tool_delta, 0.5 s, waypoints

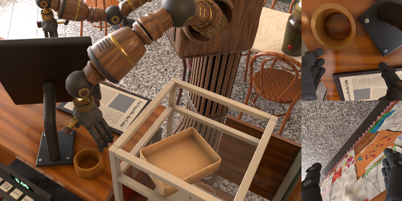R -494 891 1381, 0 100 0, 24 0 -97, 126, tips 0 -75 145, 23 74 147, 0 74 147, -23 74 147. L -187 784 672, 0 100 9, -80 -5 60, 115, tips 0 67 145, 23 -65 146, 0 -65 146, -23 -65 146. Camera 871, 1 68 73, 100 -1 0

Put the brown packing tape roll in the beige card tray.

R500500500 L554465505500500500501t500501500i500500500m500500500r500500500
